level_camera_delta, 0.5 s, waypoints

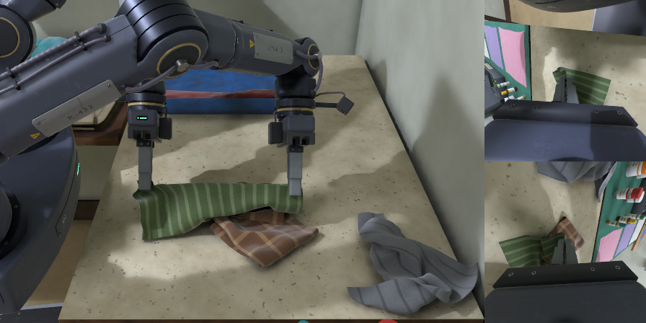R 90 543 666, -1 79 -61, 8 -60 -79, 3. L -168 540 678, -1 79 -61, -8 61 79, 2. Base. Camera 611, 0 59 81, 100 0 0

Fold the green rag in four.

R501508505500499499501 L500508514500500500501
